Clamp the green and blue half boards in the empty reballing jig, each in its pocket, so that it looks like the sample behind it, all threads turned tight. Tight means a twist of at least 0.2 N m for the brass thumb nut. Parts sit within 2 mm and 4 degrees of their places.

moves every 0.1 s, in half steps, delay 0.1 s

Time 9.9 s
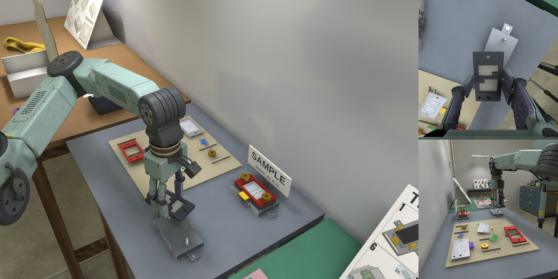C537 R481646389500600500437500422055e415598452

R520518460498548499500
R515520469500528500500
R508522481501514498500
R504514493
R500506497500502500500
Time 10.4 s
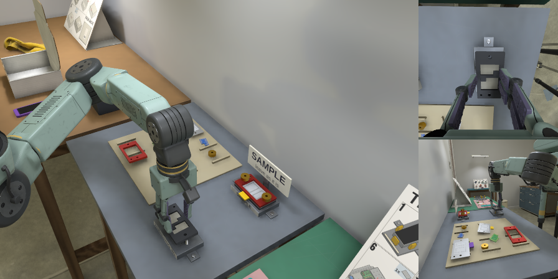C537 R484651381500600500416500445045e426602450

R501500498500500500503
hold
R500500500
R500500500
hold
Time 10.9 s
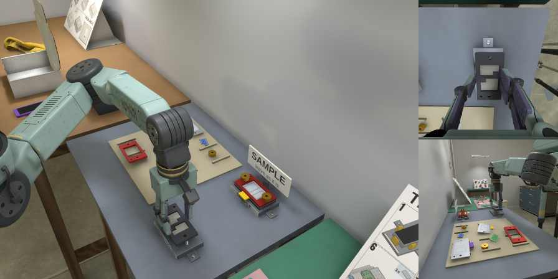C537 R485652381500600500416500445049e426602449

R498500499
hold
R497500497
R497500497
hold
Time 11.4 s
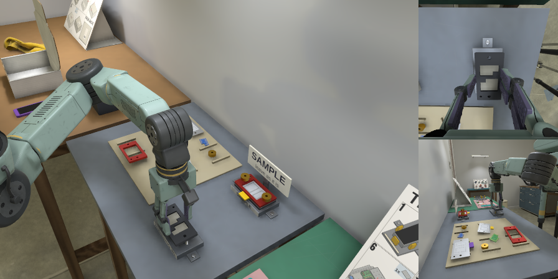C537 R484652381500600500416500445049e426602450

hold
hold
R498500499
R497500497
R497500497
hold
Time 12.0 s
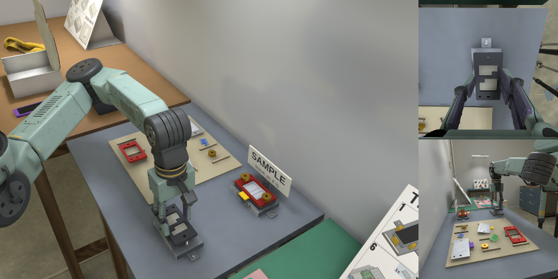C537 R484652380500600500416501445049e426602449

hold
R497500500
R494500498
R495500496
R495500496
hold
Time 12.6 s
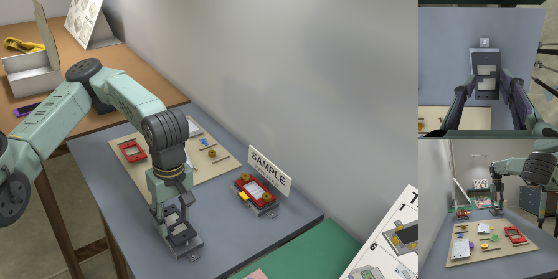C537 R483652380500600500416501445049e426602450

hold
hold
hold
R500502500501500498500
R498502499504500495500
R498502499505500494500
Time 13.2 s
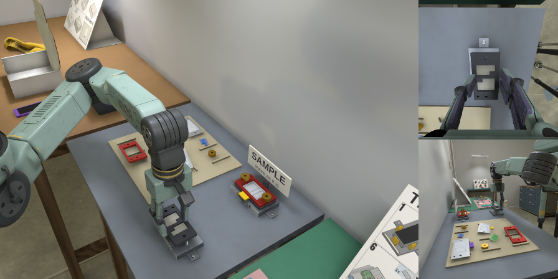C537 R482652380501600501416501445049e426602450

R500502500504500493500
R500502500504500493500
R498502499505500494500
R502500501
R503500503
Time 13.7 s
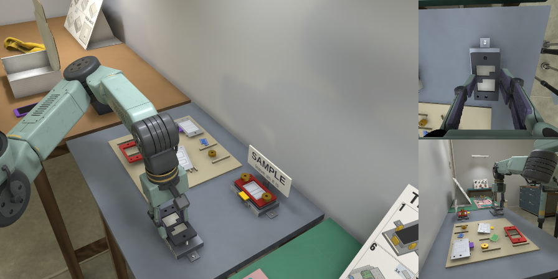C537 R482652379507600505417509446049e425600450

R505500504
R505500504
R505500504
R503500503
hold
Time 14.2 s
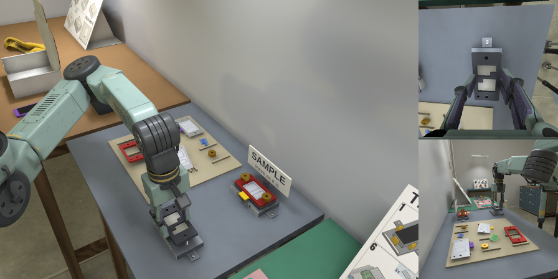C537 R483652380507600505416509446049e425600449

hold
R502500501
R504500501
hold
hold
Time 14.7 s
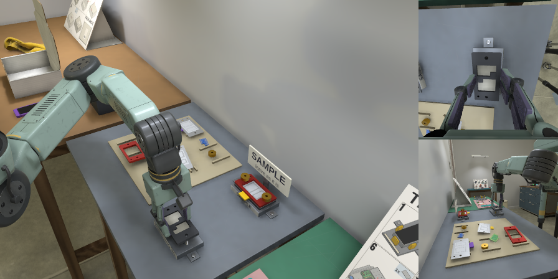C537 R484652380507600505417509446049e425600449

hold
hold
hold
hold
hold
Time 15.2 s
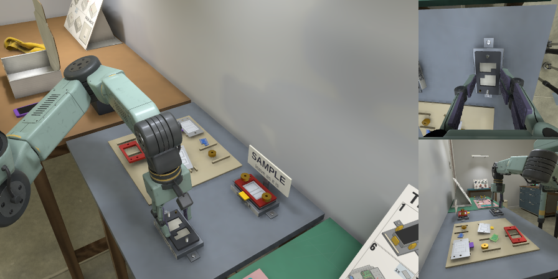C537 R484652380507600505417509446049e425600449

hold
hold
R496482505500498500500
R491464514500494500500
R484460539502476501500
R478470565502458504500
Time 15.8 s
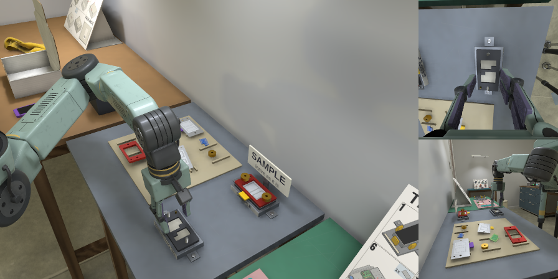C537 R483648382507600505418509444049e424598450

R476482573502440504500
R477490569503426505500
R480498559502422507500
R483500556501420508500
R483500556499420507500e463482498
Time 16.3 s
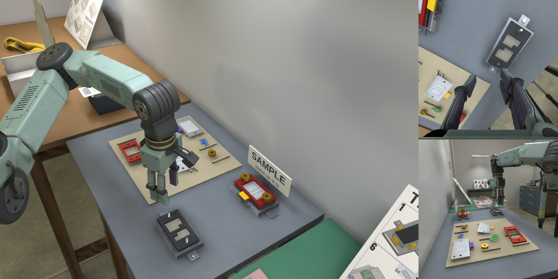C537 R477644399499600509459508409049e409592451

R482500553499420507500e463484498
R482500553499420507500e461486497
R482500553498420506500
R482500553496420505500
R484500554496418505500
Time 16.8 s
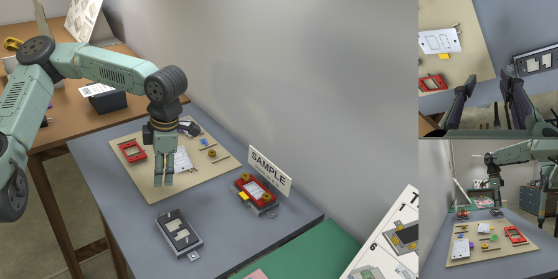C537 R473644413488599502531506405049e398588450

R484500554495418506500
R484500551493422505500
R484500551495422503500
R484498554494420501500
R484498554494420501500e450510495
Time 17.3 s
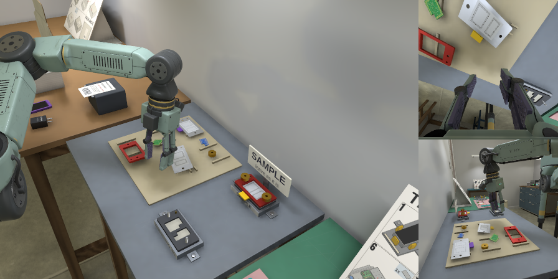C537 R468644427488598487587505452049e386585448

R484500554493420499500e449532502
R485502553494422498500e449524496
R485500555494420498500e446504487
R484500554494418498500e448494481
R484500554495420496500
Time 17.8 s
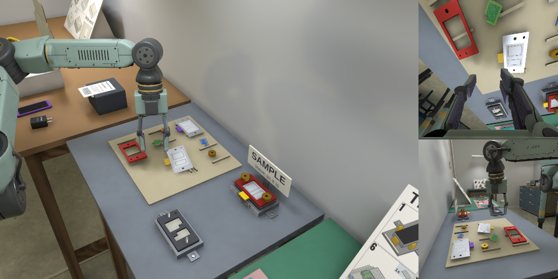C537 R464644442503597477597503523049e373589447

R485502555497420495500
R487504557497420495500e451506481
R487508559497422495500e455524489
R486514564498428493500e462516487
R489524564499440494500e473506488
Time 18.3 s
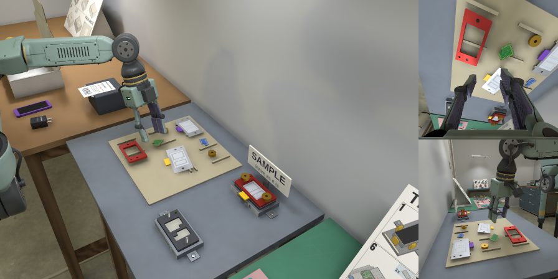C537 R460645457523596482556502583049e360589442

R491534558501456496500
R501536537501476498500
R504534517500488500500
R506520502
hold
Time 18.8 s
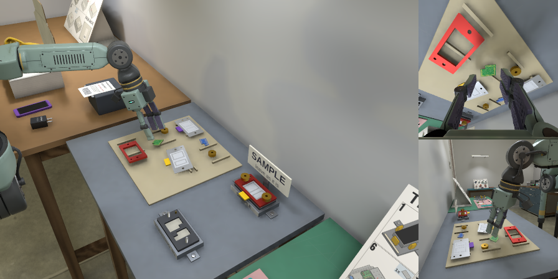C537 R460653468530595491524501597049e357592441

hold
R501500498503500505500
R504500498505498512500
R507500498505498522500
R507502498507496529500
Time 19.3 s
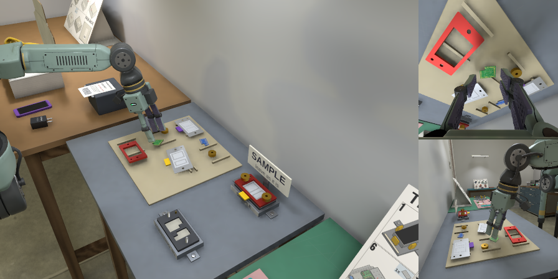C537 R460654468526596493523500597049e359589442

R505502497507496529500e558476514
R504502498507498526500e550498518
R503502500505498519500
R503504500504498514500
R501502498
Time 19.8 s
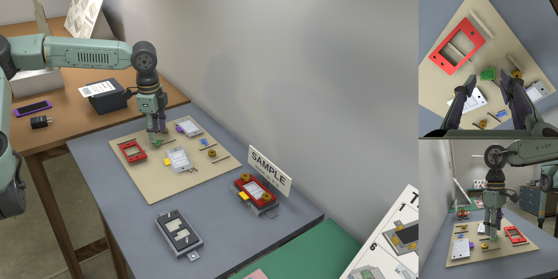C537 R462654468503600499521500598049e372584445

hold
hold
R500510500
R500518500
R500526500499502502500
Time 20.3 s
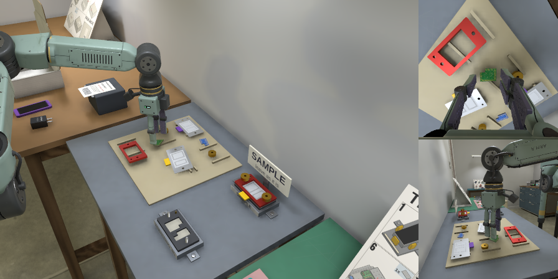C537 R462656468500600500520500598049e374583445

R500526500
R500522500
R500516500
hold
hold
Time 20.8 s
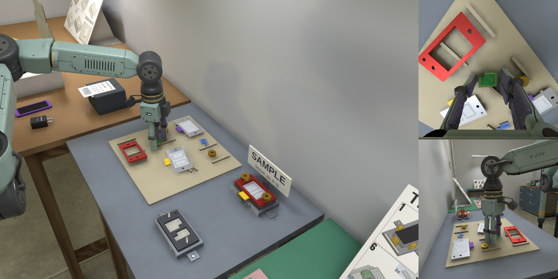C537 R462661468500600500521500598049e375586446

hold
R500500500500500500482
hold
hold
hold
hold
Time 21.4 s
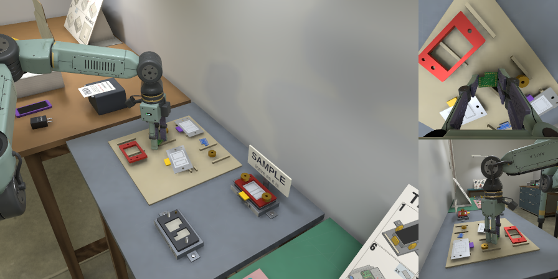C537 R462661468500600500521500598037e375586447

hold
hold
R500502500500500500490
hold
hold
hold
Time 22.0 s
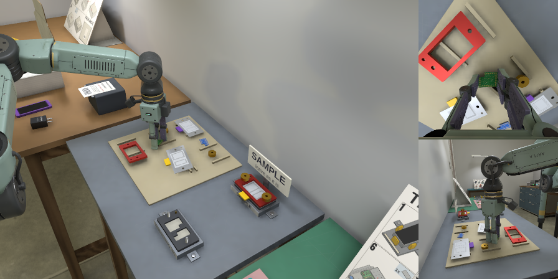C537 R462661468500600500521500598036e375586447

hold
hold
R498482499
R501460496500506500500e497490495
R504442483500526500500e493496496
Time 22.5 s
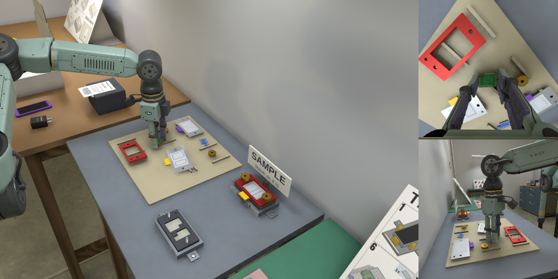C537 R462659467500600500522500598036e375586446

R508442468500546500500e496514505
R513454456500562500500e499518507
R515470450500572500500e505514507
R515480445500580500500e511510506
R515488445499580502500e512510507
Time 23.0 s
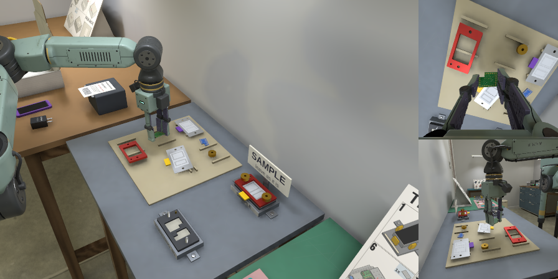C537 R464647457500600500567499574036e374587447

R515496445499578502500e515514510
R516500443500578500500e517518511
R516500443500578500500e517520511
R515500445500576500500
R516502440500580500500e522508508
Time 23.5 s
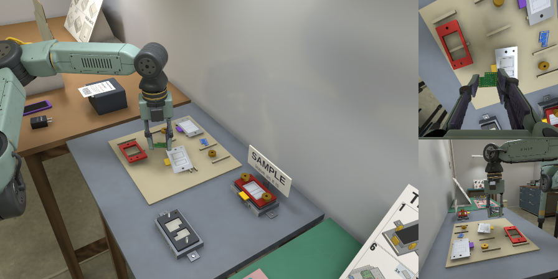C537 R468646442500600501599500511036e378591449

R514506442499578502500e523502506
R515508445499578502500
R516512443498578499500
R515520445498576499500
R512530448500572500500
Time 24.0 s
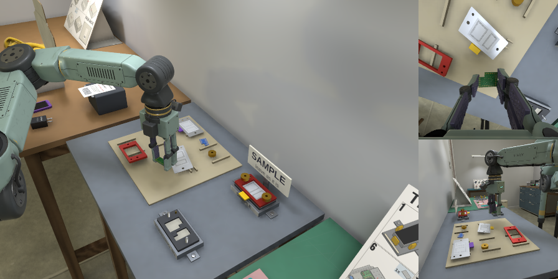C537 R472648427500600500582500442036e385594451

R512544458500558500500
R510554466500542500500
R504550483500520500500
R502538494498506499500
R500520500
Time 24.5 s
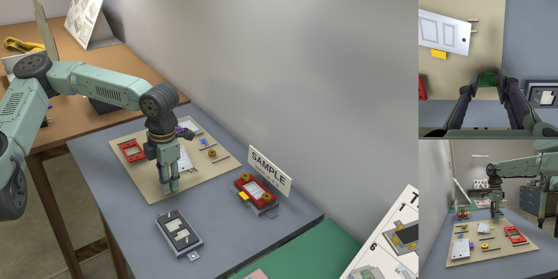C537 R474660418500600500554501416036e391601454

hold
hold
R500500500500500500512
hold
hold
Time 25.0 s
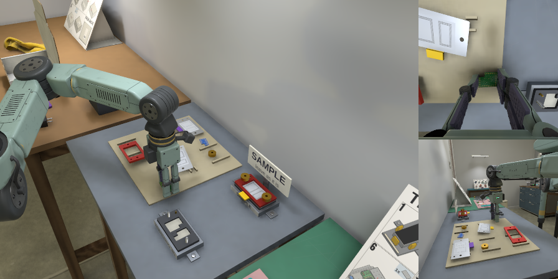C537 R474661418500600500553500416038e391603454

hold
R500498500
R500486500
R500472500
R500470500
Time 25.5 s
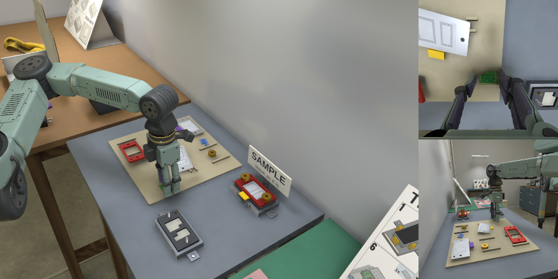C537 R474659418500600500554500416048e391602454

R500474500
R500484500
R500494500
hold
hold
R498510499
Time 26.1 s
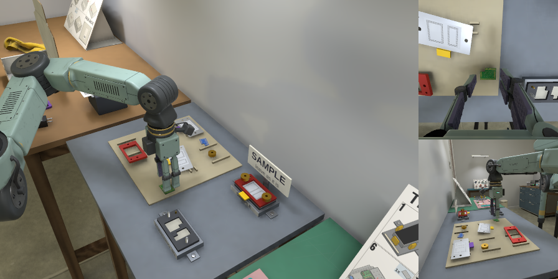C537 R474655418500600500554500416048e391600453

R497518497500498500500
R496524499
R497524500502498501500e499518504
R498522499e502516504
R498516499500500500500
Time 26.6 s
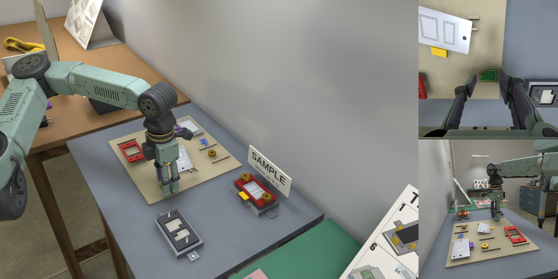C537 R474659418500600500555500416048e391602454

R500508500
hold
hold
R500500500500500500482
hold
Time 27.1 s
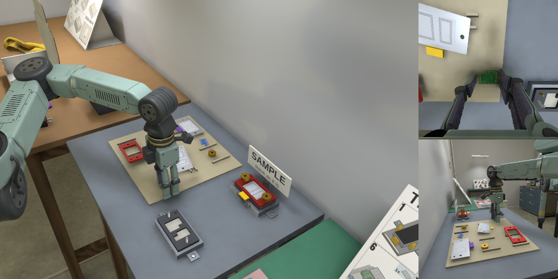C537 R474661418500600500555500416048e391603454

R500502500
hold
R500502500
hold
hold
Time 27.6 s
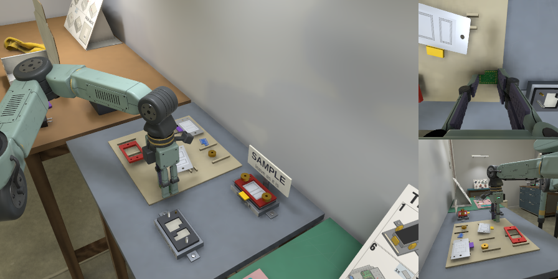C537 R474661418500600500555500416037e391603454

hold
R500502500500500500490
hold
hold
hold
hold
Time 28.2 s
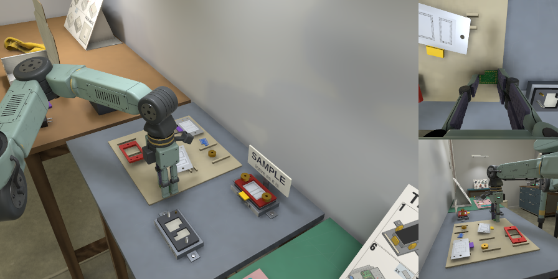C537 R474661418500600500555500416037e391603454

R500482500500502500500
R501462496500508500500
R504446485500530500500
R506446474500552500500
R511456462500568500500
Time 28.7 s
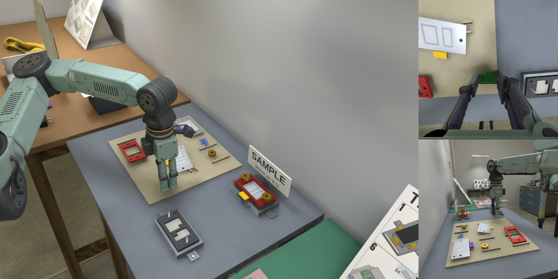C537 R474653416500600500541500409037e392601454

R514470452500576500500
R515480445500580500500
R514490442500580500500
R514498442500578500500e549488494
R516500440500580500500e550486492
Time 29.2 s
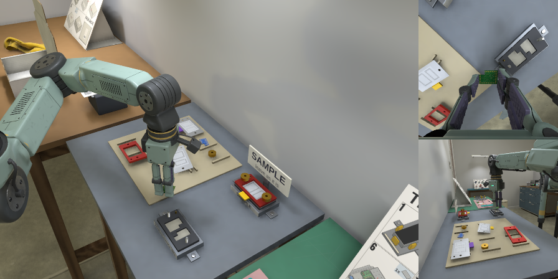C537 R477647402500600500472500404037e403600454

R516504443500578500500e555502493
R516510443499574502500e558516496
R513522446499562502500
R513532453500546500500
R507536472498524499500
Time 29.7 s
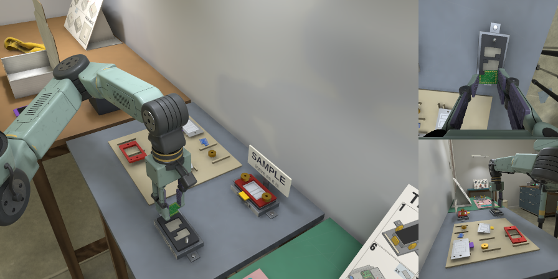C537 R481650387499600501420500440037e418601452

R503532490498508499500
R500520500
hold
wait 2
R500502500
R500506500
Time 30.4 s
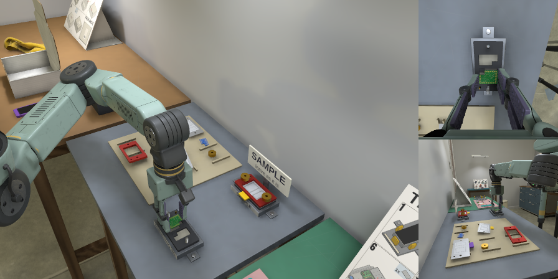C537 R482655385500600500416500446037e421604451

R500508500
R500508500
R500506500
hold
hold
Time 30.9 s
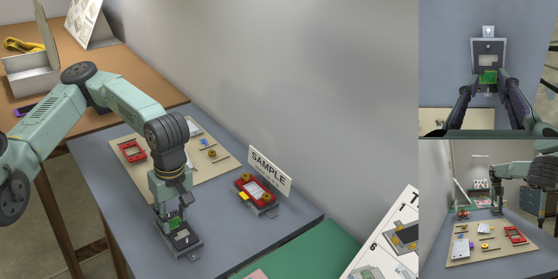C537 R482657385500600500416500445037e421605451

R500502500500500500510
R500502500500500500507
hold
hold
R500490500
R500470500
